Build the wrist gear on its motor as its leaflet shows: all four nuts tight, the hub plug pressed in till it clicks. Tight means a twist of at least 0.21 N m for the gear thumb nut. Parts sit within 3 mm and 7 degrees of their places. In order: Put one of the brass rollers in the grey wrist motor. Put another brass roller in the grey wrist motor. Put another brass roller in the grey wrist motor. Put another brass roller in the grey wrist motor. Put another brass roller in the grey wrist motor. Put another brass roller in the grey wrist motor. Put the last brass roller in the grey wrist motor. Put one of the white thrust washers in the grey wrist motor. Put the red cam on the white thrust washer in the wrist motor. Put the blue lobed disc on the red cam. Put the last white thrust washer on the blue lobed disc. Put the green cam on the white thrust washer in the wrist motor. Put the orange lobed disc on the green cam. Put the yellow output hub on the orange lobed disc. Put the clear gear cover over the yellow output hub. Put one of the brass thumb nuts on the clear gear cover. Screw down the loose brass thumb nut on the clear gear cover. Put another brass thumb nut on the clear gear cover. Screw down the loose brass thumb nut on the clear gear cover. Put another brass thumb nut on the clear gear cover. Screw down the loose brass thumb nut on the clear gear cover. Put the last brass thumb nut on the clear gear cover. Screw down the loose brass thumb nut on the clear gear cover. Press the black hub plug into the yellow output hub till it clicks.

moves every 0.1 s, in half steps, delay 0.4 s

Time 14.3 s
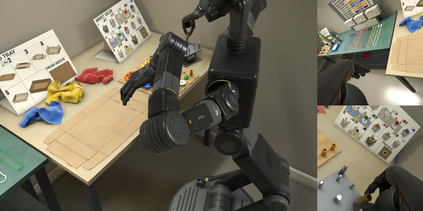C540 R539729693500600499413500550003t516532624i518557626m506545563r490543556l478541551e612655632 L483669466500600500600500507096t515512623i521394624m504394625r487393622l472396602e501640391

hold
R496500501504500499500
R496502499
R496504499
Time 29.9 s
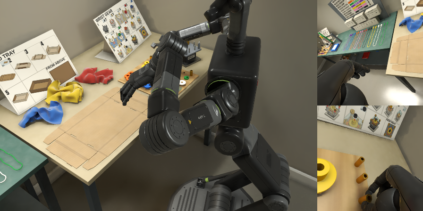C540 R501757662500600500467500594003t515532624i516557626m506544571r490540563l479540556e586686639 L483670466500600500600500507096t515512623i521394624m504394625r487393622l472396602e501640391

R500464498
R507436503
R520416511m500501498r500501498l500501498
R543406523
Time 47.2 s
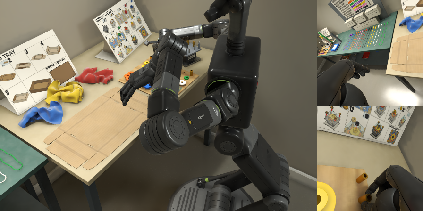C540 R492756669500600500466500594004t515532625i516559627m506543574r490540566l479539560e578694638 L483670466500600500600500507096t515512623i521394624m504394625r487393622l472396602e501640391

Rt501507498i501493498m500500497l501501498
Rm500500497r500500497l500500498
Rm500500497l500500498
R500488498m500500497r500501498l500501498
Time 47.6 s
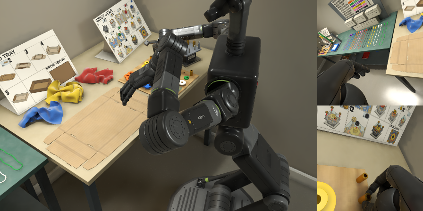C540 R492757669501600500466500594002t515533624i516558626m506544570r490540562l479539556e578694638 L483670466500600500600500507096t515512623i521394624m504394625r487393622l472396602e501640391

R500470500
R506446501
R516426501m500501499r499502499
R539416503
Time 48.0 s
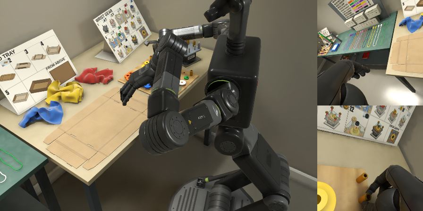C540 R492756669501600500466500594003t515533624i516558626m507544567r490540559l479540554e578694638 L483670466500600500600500507096t515512623i521394624m504394625r487393622l472396602e501640391

R562414505
R583422507t501508498
R597436507t501509498i501490497m500500499r500501499l500500499
R607448509t502511497i502489496l500501499
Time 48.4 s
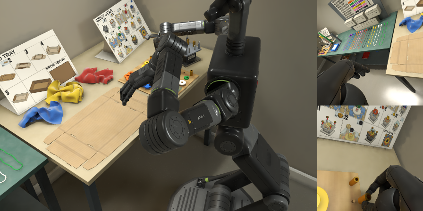C540 R494745669500600500466500594003t515533624i516558626m507544565r490541558l479541553e580690639 L482670466500600500600500507096t515512623i521394624m504394625r487393622l472396602e501640391

R611460508t502512497i502488496m500500498r500501498e576366462
R612468510t501514496i502487495l500501499e568384451
R612478510t501515495i502486495
R601490508
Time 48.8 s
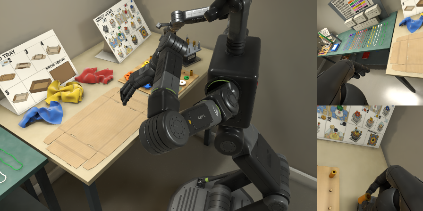C540 R514730672500600501466499594003t515533624i516558626m507545564r490543557l478541552e599662638 L483669466500600500600500507096t515512623i521394624m504394625r487393622l472396602e501640391

R589500508t501511497i502490497
R569510508t501506498i501494498
R543520504i501493498m500500501r500500501l500499501
R523520502
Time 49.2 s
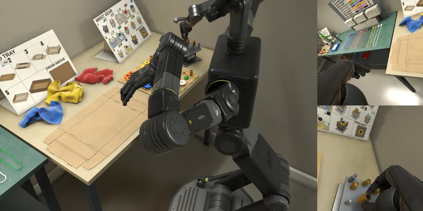C540 R537726674500600500466500594002t515534624i516558626m507545563r490543556l478542551e612641627 L483670466500600500600500507096t515512623i521394624m504394625r487393622l472396602e501640391

R508510501500502498500m500500502r500499501l501499501
hold
hold
hold
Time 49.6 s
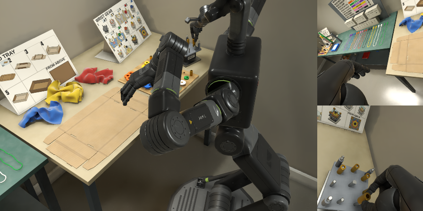C540 R547729675500600500466500594003t516533624i516558626m507545563r490543557l478542552e615637624 L483669466500600500600500507096t515512623i521394624m504394625r487393622l472396602e501640391

hold
R496498499
hold
hold
R496498499
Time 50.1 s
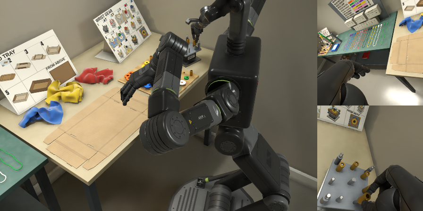C540 R548729675501600500467500594003t516533624i516558626m507545565r490542558l479541552e615637624 L483669466500600500600500507096t515512623i521394624m504394625r487393622l472396602e501640391

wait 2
R500500500503500504500
R504502499506498511500
R504506499506498511500
R502508498503500508500
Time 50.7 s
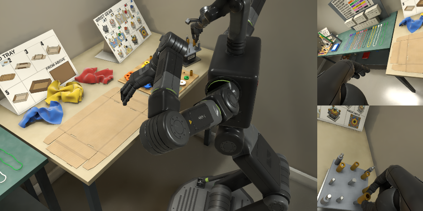C540 R548729675501600500467500594003t516533624i516558626m507545565r490542558l479541552e615637624 L483669466500600500600500507096t515512623i521394624m504394625r487393622l472396602e501640391

R500510498
R498510498500500500500
R498510498
R498510498
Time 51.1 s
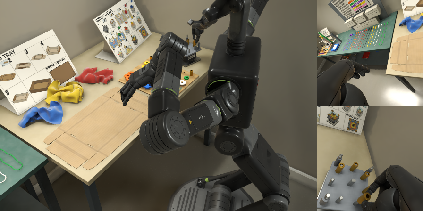C540 R549730675495600503466495594003t516533624i516558626m507545565r490542558l479541552e618638623 L483669466500600500600500507096t515512623i521394624m504394625r487393622l472396602e501640391

R498510498
R498510498
R498510498
R496510499
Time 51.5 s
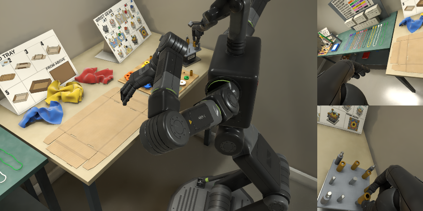C540 R549733675494600503467495594003t516533624i516558626m507545565r490542558l479541552e618640624 L483670466500600500600500507096t515512623i521394624m504394625r487393622l472396602e501640391

R496510499
R498510498
R498510498
R498510498
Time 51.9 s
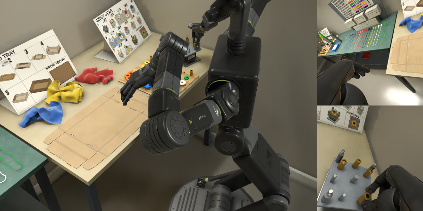C540 R549736675494600503467495594003t516533624i516558626m507545565r490542558l479541552e617642625 L483669466500600500600500507096t515512623i521394624m504394625r487393622l472396602e501640391

R496508499
hold
hold
Rt501508498i502491497
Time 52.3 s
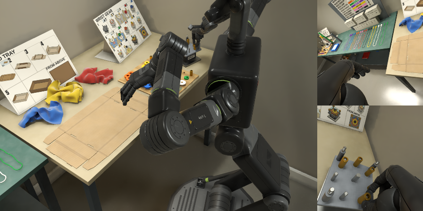C540 R549738675494600503467495594003t515533624i516558626m507545565r490542558l479541552e617643625 L483669466500600500600500507096t515512623i521394624m504394625r487393622l472396602e501640391

Rt500507499i501493498m500500499
Rt501505499i501495498
R498498498t501502500i500498500m499500500
Rt501500500i500501500m500500501
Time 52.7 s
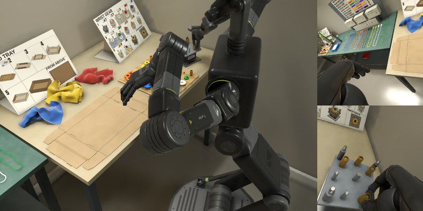C540 R549739675494600503467495594003t515533624i516558626m507545565r490542558l479541552e617644626 L483669466500600500600500507096t515512623i521394624m504394625r487393622l472396602e501640391

R498496498t501499500i500501500
R498494498t500498499i499502499
R498480498t500497500i499502500
R497468492500498500500t500494500i499507500m500500501r500500501l500500501
R492466469500484498500i499507500m500500502r500500503
R485474442499468496500t500497500m500499506r500499504l500498505
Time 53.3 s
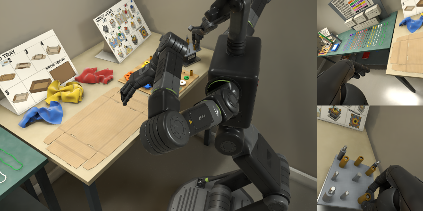C540 R549739675494600503467495594005t515532625i516560626m507545565r490542558l479541552e617644626 L483669466500600500600500507096t515512623i521394624m504394625r487393622l472396602e501640391

R481490416499458496500i500502500
R476504401499454496500m499500504l500500503
R472518391497452496500m499500502r500500502l500500503
R473528393497452496500m500500502
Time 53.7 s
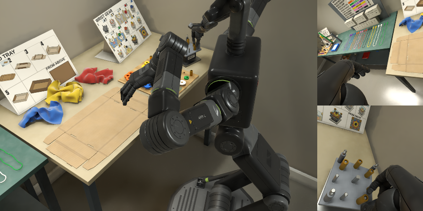C540 R548734673494600503463496593013t515527624i515565626m507545566r490542559l478541553e618640623 L483669466500600500600500507096t515512623i521394624m504394625r487393622l472396602e501640391

R476538401499454496500m500500502r500500502l501499502
R478546413499458496500m500500502r500500502l501500501
R484554436499468496500
R489552459500478498500r500500502
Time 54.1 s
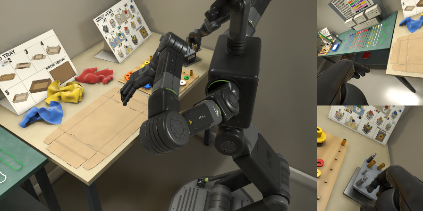C540 R544734654497600501436497577015t515526624i515568626m506544572r490541562l478540557e620637620 L483669466500600500600500507096t515512623i521394624m504394625r487393622l472396602e501640391

R494534481500488498500r500499501
R497512492r500499501
hold
R498498498
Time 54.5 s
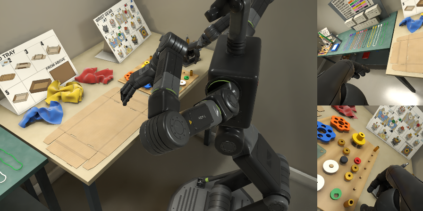C540 R540745635500600500416500554015t515526624i515568626m506544574r490541565l479539559e619646625 L483670466500600500600500507096t515512623i521394624m504394625r487393622l472396602e501640391

hold
R498510500t500496500i500504500
R498530500
R498542498
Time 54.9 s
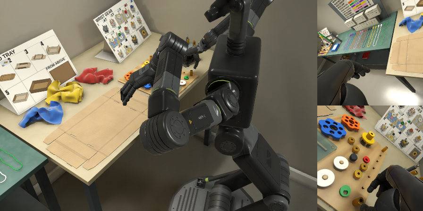C540 R540748634500600500414500551015t515526624i515568626m506544574r490540566l479539560e619647625 L483669466500600500600500507096t515512623i521394624m504394625r487393622l472396602e501640391

R498540500
R498528500
hold
R500502498
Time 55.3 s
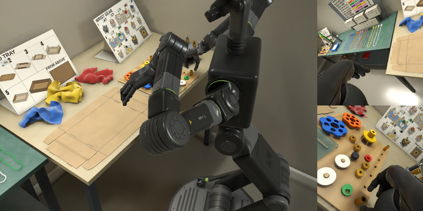C540 R540753634500600500414500551020t515522624i515571626m506544574r490540566l479539560e618651627 L483670466500600500600500507096t515512623i521394624m504394625r487393622l472396602e501640391

hold
hold
Rt500504500i500496500
Rt500506500i500493500
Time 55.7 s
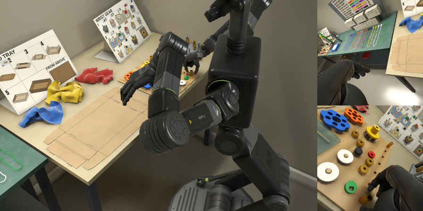C540 R540757634500600500414500551020t515522624i515571626m506544574r490540566l479539560e617654629 L483669466500600500600500507096t515512623i521394624m504394625r487393622l472396602e501640391

Rt500506500
Rt500505500i500493500
Rt500504500i500493500
Rt500504500i501493500
Rt500504500i501493500
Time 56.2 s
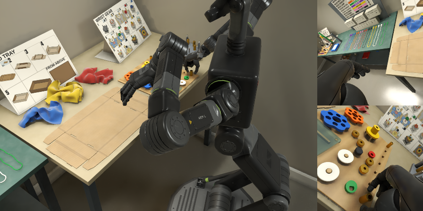C540 R540757634500600500414500551014t515526624i515567626m506544574r490540566l479539560e617654629 L483669466500600500600500507096t515512623i521394624m504394625r487393622l472396602e501640391

Rt500505500
Rt501504499i501494498
Rt501509497i502489495m500500498r500500498l500500498
Rt501513495i502484493m500500497r500500497
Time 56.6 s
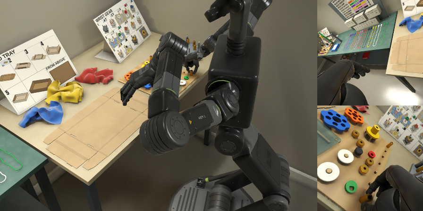C540 R540757634500600500414500551006t515530624i515560626m506544574r490540566l479539560e617654629 L483669466500600500600500507096t515512623i521394624m504394625r487393622l472396602e501640391

Rt501514495i502485494m500500497l501500497
Rt501515495m500500497r500500497
Rt501514496m500500497r500500497l501501497
Rm500500497
